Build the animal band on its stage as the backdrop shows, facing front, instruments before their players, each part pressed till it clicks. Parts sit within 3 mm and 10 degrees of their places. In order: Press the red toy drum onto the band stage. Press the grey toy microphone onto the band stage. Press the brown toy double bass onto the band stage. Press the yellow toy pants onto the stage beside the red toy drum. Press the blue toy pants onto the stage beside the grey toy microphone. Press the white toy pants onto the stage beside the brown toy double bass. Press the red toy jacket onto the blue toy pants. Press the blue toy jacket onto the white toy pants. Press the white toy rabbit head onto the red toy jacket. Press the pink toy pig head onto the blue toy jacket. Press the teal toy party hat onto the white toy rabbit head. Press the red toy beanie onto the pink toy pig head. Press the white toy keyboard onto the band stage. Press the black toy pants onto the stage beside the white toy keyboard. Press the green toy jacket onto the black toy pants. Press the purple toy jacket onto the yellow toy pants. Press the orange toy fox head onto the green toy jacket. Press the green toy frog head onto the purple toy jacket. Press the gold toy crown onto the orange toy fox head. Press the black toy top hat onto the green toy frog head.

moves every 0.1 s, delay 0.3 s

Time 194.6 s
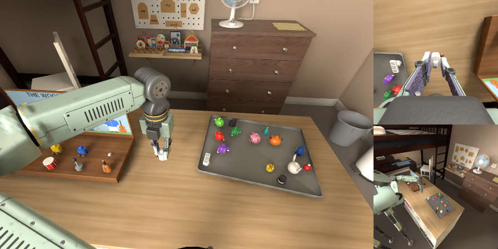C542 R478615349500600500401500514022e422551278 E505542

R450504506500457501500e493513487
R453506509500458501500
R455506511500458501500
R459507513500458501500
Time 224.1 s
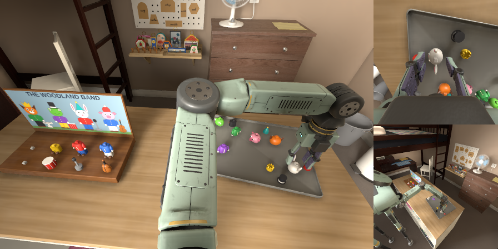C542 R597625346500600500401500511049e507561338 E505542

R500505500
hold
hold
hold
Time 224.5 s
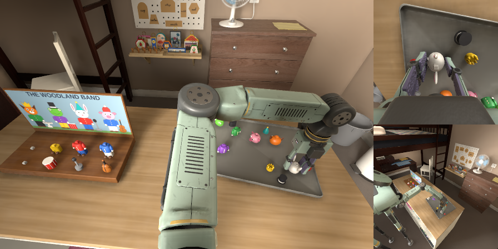C542 R597633346500600500401500511038e508564338 E505542

hold
R500499500
R500496500
R500487500
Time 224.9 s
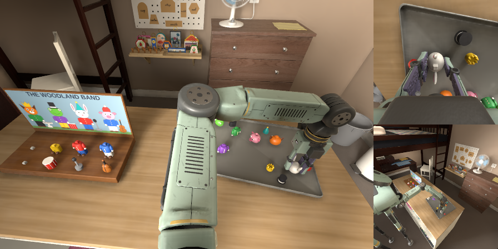C542 R597633346500600500401500511036e507565338 E505542

R500479500
R500475500
R500476500
R500485500
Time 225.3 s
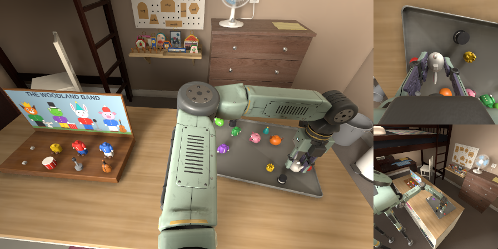C542 R597629346500600500401500511036e507563338 E505542

hold
R500500500
hold
R499499500
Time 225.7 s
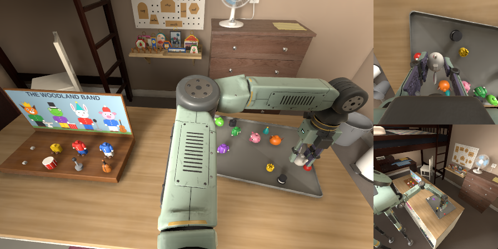C542 R597622346500600500401500511036e507559337 E505542

R495497500500502500500
R489495501500504500500
R476494502500508500500e475500500
R461493503500512500500e462501499
R448494504499513500500
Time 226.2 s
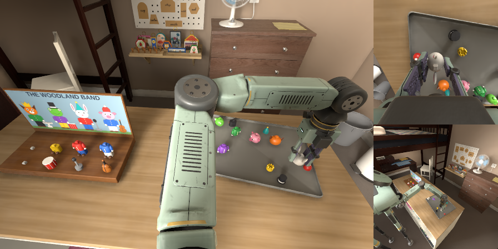C542 R596621346500600500401500513036e506559337 E505542

R438494505499514501500
R432495505500515501500
R433496504500515501500
R433496505499515501500
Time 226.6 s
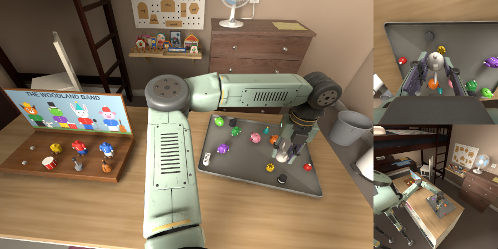C542 R581618347501600501404500527036e491558336 E505542

R433496505499515501500
R433496505499515500500e446510470
R433496505500515500500e448512466
R432494505500515501500
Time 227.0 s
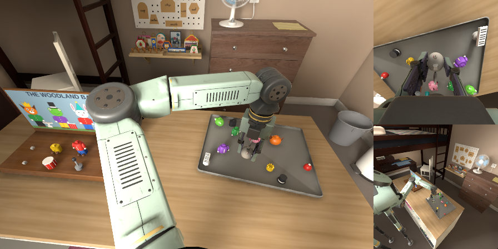C542 R549616350500600500413500550036e464559328 E505542

R434493505500514501500
R433492506499514501500
R433492505499515501500
R432490505500515501500e472491456
